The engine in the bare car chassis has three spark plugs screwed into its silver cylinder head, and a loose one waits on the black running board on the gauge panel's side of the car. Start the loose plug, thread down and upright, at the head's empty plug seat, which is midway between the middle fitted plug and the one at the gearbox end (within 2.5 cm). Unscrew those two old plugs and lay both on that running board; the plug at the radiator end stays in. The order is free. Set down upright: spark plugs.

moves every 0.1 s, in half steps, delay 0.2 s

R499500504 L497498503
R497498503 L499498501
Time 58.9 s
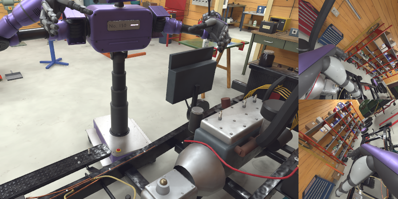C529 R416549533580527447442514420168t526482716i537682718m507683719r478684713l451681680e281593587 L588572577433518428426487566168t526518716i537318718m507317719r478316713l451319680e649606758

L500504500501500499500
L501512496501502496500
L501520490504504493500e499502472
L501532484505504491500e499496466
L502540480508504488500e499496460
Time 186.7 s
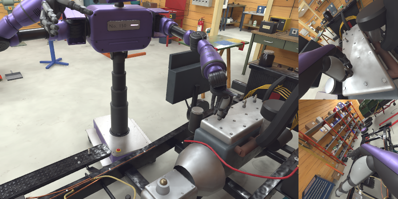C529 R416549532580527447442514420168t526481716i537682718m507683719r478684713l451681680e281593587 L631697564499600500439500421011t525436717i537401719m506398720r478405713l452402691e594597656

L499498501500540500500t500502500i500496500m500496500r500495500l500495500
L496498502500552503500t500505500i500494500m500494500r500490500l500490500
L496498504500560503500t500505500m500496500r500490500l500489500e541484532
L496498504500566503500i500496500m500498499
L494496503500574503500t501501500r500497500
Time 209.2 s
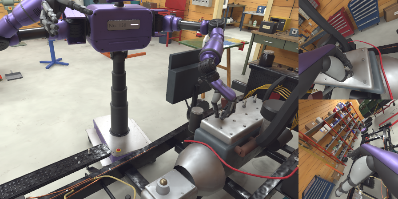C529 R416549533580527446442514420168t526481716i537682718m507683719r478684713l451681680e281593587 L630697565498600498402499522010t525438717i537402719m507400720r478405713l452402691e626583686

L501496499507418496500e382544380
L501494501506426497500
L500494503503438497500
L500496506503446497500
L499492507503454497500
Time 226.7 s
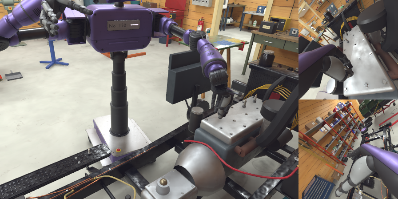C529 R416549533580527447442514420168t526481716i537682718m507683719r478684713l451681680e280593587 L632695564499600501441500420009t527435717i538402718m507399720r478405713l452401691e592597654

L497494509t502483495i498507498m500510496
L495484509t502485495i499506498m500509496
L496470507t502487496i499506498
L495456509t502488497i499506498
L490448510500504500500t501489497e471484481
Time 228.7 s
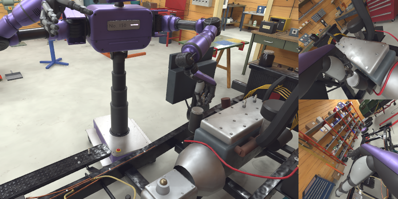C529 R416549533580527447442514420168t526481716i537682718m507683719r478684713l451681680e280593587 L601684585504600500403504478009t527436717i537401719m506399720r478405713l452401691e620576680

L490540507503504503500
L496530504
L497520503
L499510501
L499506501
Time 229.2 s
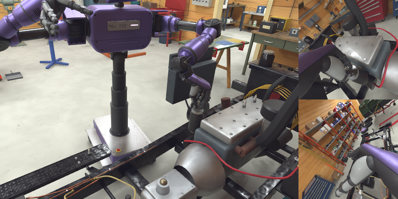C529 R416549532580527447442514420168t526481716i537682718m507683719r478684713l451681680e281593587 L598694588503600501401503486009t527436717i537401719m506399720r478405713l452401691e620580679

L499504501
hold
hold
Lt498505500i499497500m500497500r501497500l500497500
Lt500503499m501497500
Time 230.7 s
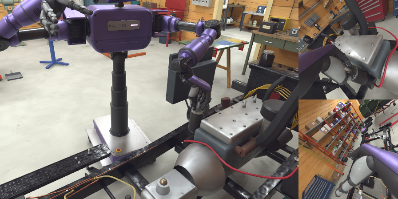C529 R416549533580527447442514420168t526481716i537682718m507683719r478684713l451681680e281593587 L598695587503600501401503485031t527449717i537392719m506390720r480396713l452393691e620581679

R500498503t500504501i500496501m500496500r500496500l500497502 L499500504t500499501i500492501m501493501r499487500l499488500
R511500500499498501500t500511501i500488501m500488500r500488500l500491505 L499490504t500506500i500481501m501486500r499481500l499480500
R527504492499496504500t500511501i500486501m500488500r500488500 L499480504t500510500i500478501m501486500r499481500l499480500
R543508486499492504500t500513500i500489500m500488500r500488500l501493504 L499470501t500508500i500488500m500491500
R555510482497490506500t500512500i500489500m500488500r500488500l501491504 L500464500500500500500t500503500i500498500e491488492
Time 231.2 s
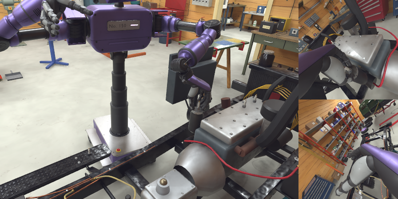C529 R417550532580528447443513419158t527490718i537673720m507675719r478675713l451675683e284594584 L598694588503600501401503485054t526458718i537378720m507378719r478378713l452376691e620580679

R564514481496488507500t500513500i500489500m500488500r500488500l501490504 L499452501i500503500e490482490
R576516480496488507500t500513500i500489500m500488500r500488500l500489504 L499440501e491482492
R588520478496486507500t500512500i500490500m500488500r500488500l500488503 L502428504e494478497
R594522478495484509500t500512500i500489500m500488500r500488500l499488501 L509422505500504500500e502468510
R596530482495482512500t500511500i500489500m500488500r500488500 L528440520497516503500e526476540
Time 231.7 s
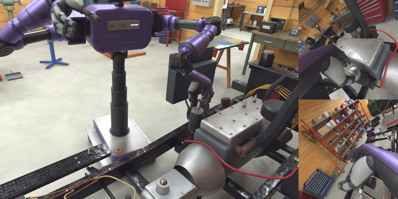C529 R435554526583533456451507413120t527509718i537655720m507656719r478656713l453655691e297598573 L598682587503600500401503485066t526464718i537372720m507373719r478371713l452368691e621572682

R593526485493484510500t500510500i500489500m500488500r500488500 L549456529493526504500e549484573
R596528491495484509500t500510500i500489500m500488500r500488500l499494499 L565474539492530506500e558498590
R597532495496482510500t500509500i500488500m500488500r500488500l500490499 L567486540490532505500e560506603
R595538495495482512500t500509500i500489500m500489500r500490500l500490500 L564492537490532505500e553514601
R592536498493482510500t500509500i500494500m500495500r500495500l500496500 L562492536490530505500e549520606
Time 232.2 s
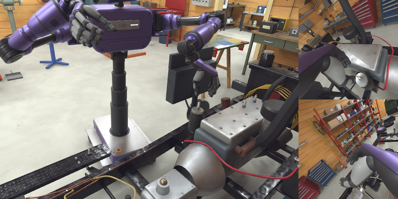C529 R462563522585542469466499406085t527526718i537637720m507637719r478637713l452642691e315604564 L609670593501600495400501506066t526464718i537372720m507373719r478371713l452368691e634566705

R592536504493482510500t500501500m500499500r500497500l500496500 L564488537490530505500e541520603
R592540509495482512500t500510498i500492498m500496499 L565490539490530505500e535522606
R590542512495484512500t500501500i500498500m500499500 L565492539490530505500e531530611
R588544514495484512500t500511498i500494499m500497499 L566492537489530503500e524532610
R588544519493482510500t500498501i500504501m500501501 L566490537487530505500e517530606
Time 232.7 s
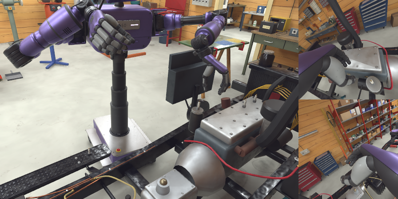C529 R485573522584551482484492402067t527535717i536627719m507629719r478629713l452633691e328607559 L623668600495599488406499534066t526464718i537372720m507373719r478371713l452368691e645569732

R587546524496480510500 L566488537487528505500e509530593
R583548525496482510500 L565488536487528505500e505530586
R582550527495482512500i500501500 L565492536489528503500e500526574
R582548532493482510500e565518492 L559492533489526503500
R581552537495482512500e563514493 L552492529490522505500
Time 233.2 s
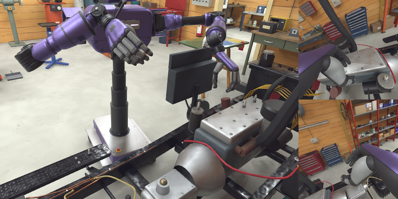C529 R511589528578562496505487401065t527537718i537628720m507628720r478629713l452632691e348610554 L642666610485597482423500563066t526464718i537372720m507373719r478371713l452368691e648577770

R578550537493482510500t500499500 L545490522490516502500
R574554541495482512500 L536494520493512502500
R574556544495482512500 L525496515494508500500
R574554547495482512500 L516494509496504499500
R571556550496482510500e564512502 L507496507
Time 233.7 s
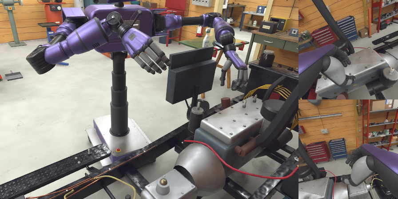C529 R532604538569572506525484405065t527536718i537628719m507628720r478629713l452632691e364611553 L653664616478595480437502578066t526464718i537372720m507373719r478371713l452368691e647581783

R568554550496482510500 L502498504500500500500
R567556551493482510500
R568556553493482510500
R568556553496484510500
R567556554496484510500e571508512
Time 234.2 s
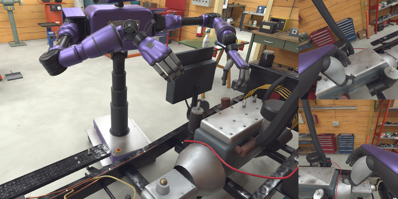C529 R550621552558580515545485412065t527536718i537628719m507628720r478629713l452632691e381613553 L655664616478595479438503579066t526464718i537372720m507373719r478371713l452368691e647582784

R567556554496482510500
R568554553493482510500
R568556553493484510500
R570556554495484509500
R569556556495484509500e579508527
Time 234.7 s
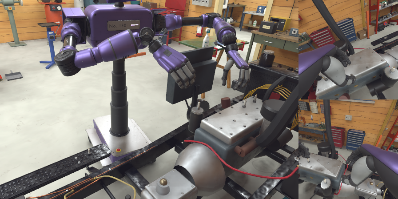C529 R568637565543588521561488422065t527536718i537628719m507628720r478629713l452632691e401613557 L655664616478595479438504578066t526464718i537372720m507373719r478371713l452368691e647582784

R568556553495484509500e579506530
R568556553495484509500e582510535
R567558551495484509500e584514539 L497498503
R560560547493486507500e572518540
R548562539493490504500e561524537
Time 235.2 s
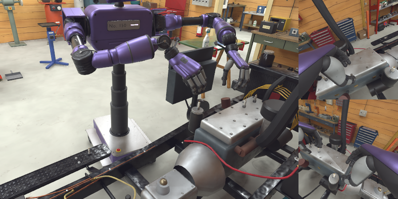C529 R586654579527593525576495435065t527536718i537628719m507628720r478629713l452632691e423612565 L655664616478595479438504578066t526464718i537372720m507373719r478371713l452368691e647581785

R534560528494494500500e538532530
R519558518497498497500e522536520
R510546510
R502536504498502496500
R497522503
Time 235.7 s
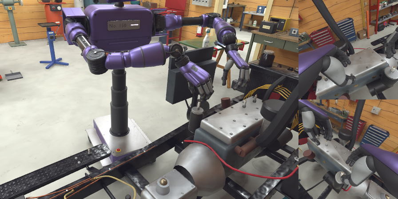C529 R596671587519595524582498442065t527536718i537628719m507628720r478629713l452632691e433616572 L655664616478595479438503578066t526464718i537372720m507373719r478371713l452368691e647582785

R497512503
hold
hold
hold
hold
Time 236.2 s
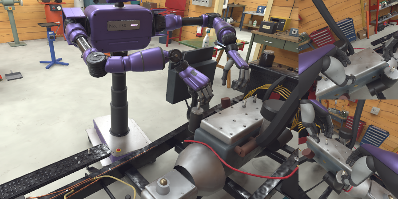C529 R597676587521595523581497441065t527536718i537628719m507628720r478629713l452632691e432619572 L655664616478595479438503579066t526464718i537372720m507373719r478371713l452368691e647582784

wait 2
R499496504 L497500503
hold
R496496504
R497498503
hold
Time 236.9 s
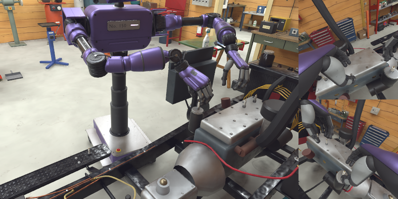C529 R597675588521595523581497441065t527536718i537628719m507628720r478629713l452632691e432619572 L655664616478595479438503579066t526464718i537372720m507373719r478371713l452368691e647582784

Rt500504500i500496500m500495500r500496500l500496500
R502504507493500504500t500505500i500495500m500494500r500495500l500495500
R503512511485500508500i500495500m500494499r500495500l500495500
R508518518478500512500t500504500i500495500m500494499r500495500l500495500e548466522
R509522519475502515500t500503500i500495500m500494500r500495500l500495500e558458529 L499498504
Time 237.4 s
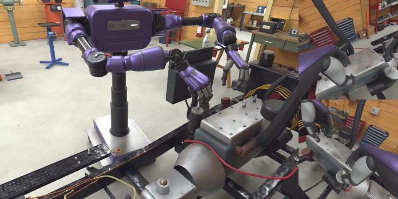C529 R597677588518596519581496442056t527541718i536623719m507622720r478624713l452627691e434618573 L655664616478595479438503579066t526464718i537372720m507373719r478371713l452368691e647582784

R511524518472502515500t500504500i500495500r500495500l500495500e561470537
R509530517474500514500t499504500i500495500m500496500r500495500l500495500e560486542
R505542513481500509500t499504500i500495500m500495500r500495500l500495500
R500552506490500505500t500504500i500495500m500495500r500495500l500495500
R496552502t500504500i500495500m500495500r500495500l500495500
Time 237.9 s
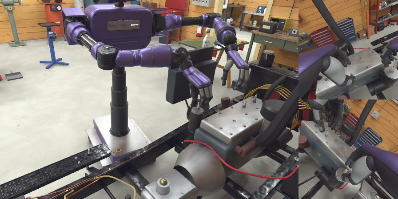C529 R599685590506600497581493442043t526546718i536615719m507614719r478616713l452619691e447610580 L655664617478595479438503578066t526464718i537372720m507373719r478371713l452368691e647581785

R499540501t500505500i500495500m500495500r500495500l500495500
R497524503t500505500i500495500m500495500r500495500l500495500
R497514506t500505500i500495500m500495500r500495500l500495500
Rt500505500i500495500m500495500r500495500l500495500
Rt501505500i500494500m500495500r500495500l500495500
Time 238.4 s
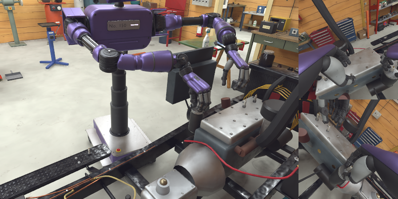C529 R599694590505600497581494442030t526552718i536608720m507607719r478609713l451612691e447615582 L655664617478595479438503579066t526464718i537372720m507373719r478371713l452368691e647582785

R500510500t501505500i500494500m500495500r500495500l500495500
Rt501506500i500494500m500495500r500495500l500495500
Rt501507500i500494500m500495500r500495500l501495500
Rt501508500i500494500m500494500r500495500l501495500
Rt501510499i500494500m500494500r500495500l500495500
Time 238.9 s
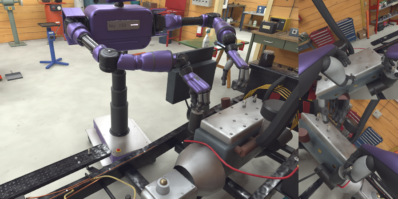C529 R598694590505600498581495442019t525554718i536599720m507599720r478601713l451604691e447615582 L655664617478595479438503579066t526464718i537372720m507373719r478371713l452368691e647581785

Rt501506498i500498499m500499499r500494500l500494500
Rt501512496i500497498m500499498r500494500l500494500
Rt502517495i500494497m500498498
Rt502521495i499492497m500496498
Rt501519495i499492497m500495498
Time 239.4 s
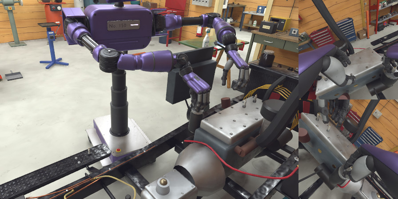C529 R599694590505600498581495442012t526558718i537595719m507597719r478592713l452595691e447615582 L655664617478595479438503579066t526464718i537372720m507373719r478371713l452368691e647582785

R499504501t501517495
R500498500m501494497
R500484500e506494503
R499468501
R499452504
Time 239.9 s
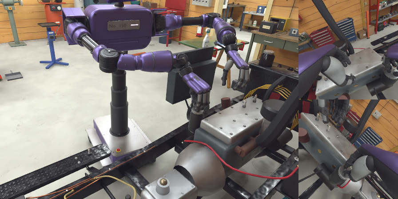C529 R599694590505600497581494442010t527560718i537595719m507598719r478591713l452594691e447615581 L655664616478595479438503579066t526464718i537372720m507373719r478371713l452368691e647582785

R497450503
R497460503e513476504
R499474501e509476503
Re507488504
Rt499515496i499491497m500493497
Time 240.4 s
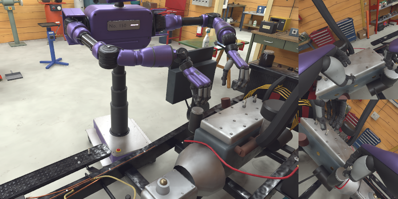C529 R599684590506600496581493442010t527561718i537595719m507598719r478591713l452594691e447607580 L655664616478595479438503579066t526464718i537372720m507373719r478371713l452368691e647582785

hold
hold
R483494498499502499500
R466492493496504496500
R450490486494504495500
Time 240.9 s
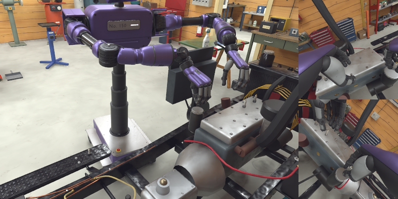C529 R598683590506600496581493441010t526560718i536595719m507597719r478591713l452594691e446606579 L655664616478595479438503579066t526464718i537372720m507373719r478371713l452368691e647582785

R440490482494504495500e452508466
R426492477494506495500e441508461
R414494475496508496500e429510459
R401496474496508496500e424512459
R397500473494508497500e421514462
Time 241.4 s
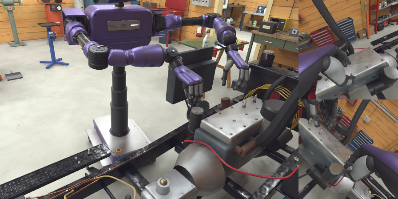C529 R581680584515598488576481438010t526560718i536595719m507597719r478591713l452594691e429608568 L655664616478595479438503579066t526464718i537372720m507373719r478371713l452368691e647582784

R396506474496510499500e421516467
R396512474497510500500e423514472
R394516476496510502500e424514476
R394520478497510503500e426516480
R396522480497510503500e423516483
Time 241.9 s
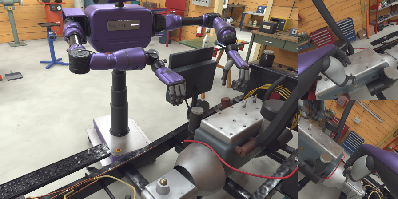C529 R554681576522596481568471433010t526560718i536595719m507597719r478591713l452594691e405612558 L655664617478595479438503579066t526464718i537372720m507373719r478371713l452368691e647582784

R397528481499510504500e425518487
R398532484499510504500e425520490
R398536484499510504500e425518493
R399540485500510506500e425518496
R400540487500510506500e425520498
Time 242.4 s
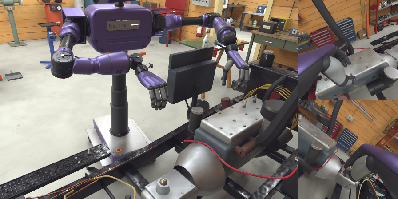C529 R527688571523594476561467428010t526560718i536595719m507597719r478591713l452594691e382617554 L655664616478595479438503579066t526464718i537372720m507373719r478371713l452368691e647581784

R402544488500510506500e428520501
R403546489500508506500t498515496m501492497e425518504
R405548491502508504500e427516508
R403548492502510504500e425516510
R402550491502510504500e427516514
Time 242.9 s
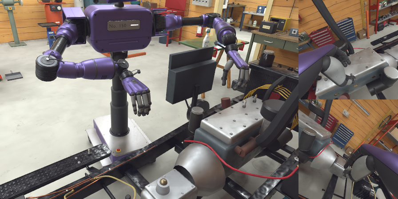C529 R501699567521594475556467424010t525560718i536595719m507597720r478591713l452594691e359623555 L655664616478595479438503579066t526464718i537372720m507373719r478371713l452368691e647582785

R403548489502510504500e426514515
R403548489503510506500e424510517
R403546492502510504500e427508520
R403546492502508504500e426506524
R402548491502508504500e427502525
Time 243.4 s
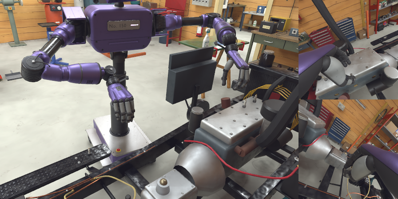C529 R475712564518595474549468419010t525560718i536595719m507597720r478591713l452594691e336626561 L655664616478595479438503579066t526464718i537372720m507373719r478371713l452368691e647582784

R403548489500510503500e430502525
R405546491500510503500e433500528
R405546491500510503500e435498529
R405544491500510503500e435494529
R405546491502510504500e437492529
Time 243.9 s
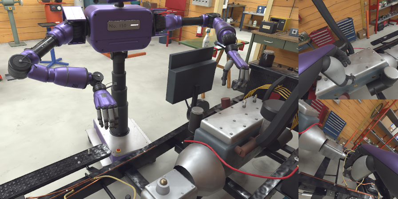C529 R450724561515595473543469415010t525560718i536595719m507597720r478591713l452594691e314627569 L655664616478595479438503579066t526464718i537372720m507373719r478371713l452368691e647581784

R405546491502510504500e443490529
R405544491500510503500e447490530
R403546492501510501500e449488532
R405544491501510501500e453486530
R405546491500510503500e460490528
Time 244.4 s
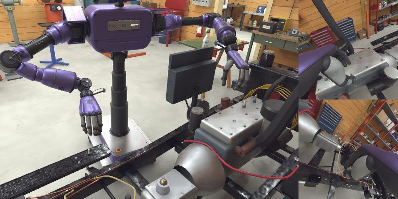C529 R426736558512595473537470412010t525560718i536595719m507597720r478591713l452594691e299625578 L655664616478595479438503579066t526464718i537372720m507373719r478371713l452368691e647582784

R406548492502510504500e466490525
R409552495503510503500e471492522
R411556496503508503500e477494519
R412560500504508504500e482494513
R418562503507508504500e490500510
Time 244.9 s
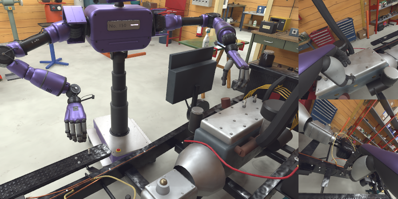C529 R402750556510596474531472409010t525560718i536595719m507597720r478591713l452594691e284621588 L655664616478595479438503579066t526464718i537372720m507373719r478371713l452368691e647581784

R422564504507508504500e493504507
R425570510510508504500e501508501
R430574511512506505500e506510497
R437572512510504504500e510514495
R445568515510504504500e514518491
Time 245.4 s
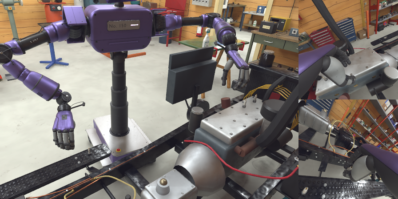C529 R378770557506598482525481405010t525560718i536595719m507597720r478591713l452594691e278620594 L655664616478595479438503579066t526464718i537372720m507373719r478371713l452368691e647582785

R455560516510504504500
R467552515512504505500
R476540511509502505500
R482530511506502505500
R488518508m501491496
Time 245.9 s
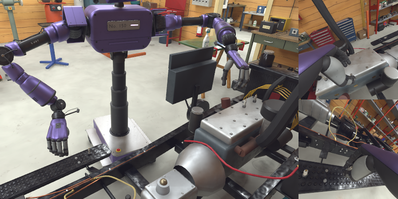C529 R367787561503600492523491403010t525560718i536595719m507597720r478591713l452594691e279623594 L655664616478595479438503578066t526464718i537372720m507373719r478371713l452368691e647582785

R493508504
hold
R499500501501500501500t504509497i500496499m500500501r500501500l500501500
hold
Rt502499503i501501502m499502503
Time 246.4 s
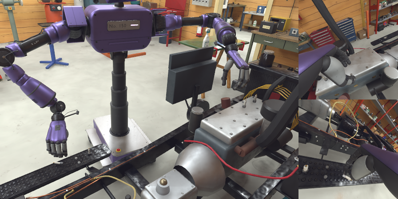C529 R365790562502600493523493403000t524570715i536590718m508590716r478591713l452594691e280624594 L655664616478595479438503579066t526464718i537372720m507373719r478371713l452368691e647582785

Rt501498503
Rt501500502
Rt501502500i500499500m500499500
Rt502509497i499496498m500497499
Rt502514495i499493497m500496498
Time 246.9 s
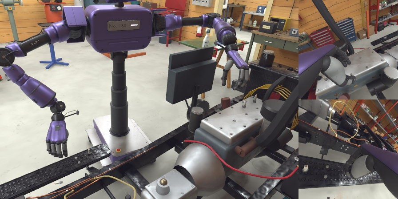C529 R365790562502600494523493403000t525570718i537591720m507591719r478592713l452595691e280624594 L655664616478595479438503579066t526464718i537372720m507373719r478371713l452368691e647582785

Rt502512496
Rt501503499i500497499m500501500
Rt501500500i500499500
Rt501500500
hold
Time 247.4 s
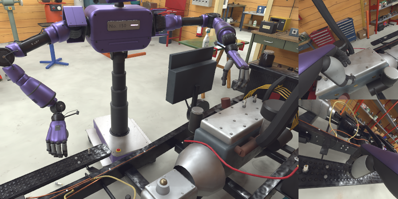C529 R365790562502600494523493403000t525572717i537592720m507590718r478592713l452595691e280624594 L655664616478595479438503579066t526464718i537372720m507373719r478371713l452368691e647582785

hold
Ri500499499
Rt500492502i500512503m501496496r500499499
Rt501475505i499538507m502482474r502485485l503495497
Rt500439505i494567504m503478441r505469451l513474474
Rt502436501i492567496m503490426r504477422l515468441
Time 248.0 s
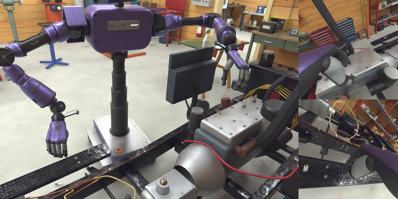C529 R365790562502600494523493403000t526570717i537594720m507589718r478591713l452595691e280624594 L655664616478595479438503579066t526464718i537372720m507373719r478371713l452368691e647582785

Rt501442495i492544494m502505444r501497433l506480428
Rt501465493i495526493r499510458l500499448
Rt499481495m500504492r499507484l498508475
Rl499504491
Rr500500496l500501495
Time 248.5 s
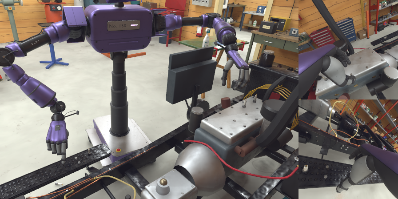C529 R365790562501600494523493403115t527486717i527678719m511575632r483570621l463566611e280624594 L655664616478595479438503579066t526464718i537372720m507373719r478371713l452368691e647582785

hold
R495498509t500513502i499485502 L499490504499500499500
R486496517500502503500t500518502i499481502 L499476507497500497500
R476494529499502507500t500516501i500483501 L499458510493500496500
R469492539499502510500t500511500i500488500e507502496 L498444511490500493500
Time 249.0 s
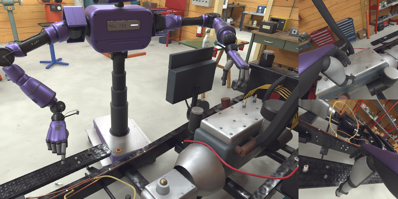C529 R365790563501600494523494403109t526489717i526672719m511576630r483570616l462568605e280624594 L655663617479595478438504578066t526464718i537372720m507373719r478371713l452368691e647582786

R462494549499504513500t500511500i500488500e504502496 L496432513488500492500
R460492555499504513500t500512500i500487500e504506498 L498420514487500491500
R453494563501504514500t500511500i500487500 L498410517485502489500
R453490560499506516500t500510500i500488500 L498398520484502488500
R454494561501506517500t500510500i500488500 L498396523484502488500
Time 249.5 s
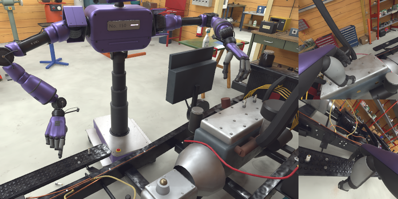C529 R355787575491599493520495402076t526510718i526649719m511576630r483570616l462568605e278623597 L655646619487594468438518577066t526464718i537372720m507373719r478371713l452368691e644584797

R454498561502504518500t500509500i500488500 L497396521484502488500
R454502561502504518500t500509500i500488500e515520492 L497398524484502488500
R454510561501506520500t500510500i500488500 L497398527481502488500
R455520560502508521500t500510500i500488500e521546498 L495398531481502488500
R458534557502508524500t500510500i500495500e527560500 L496400534483502489500
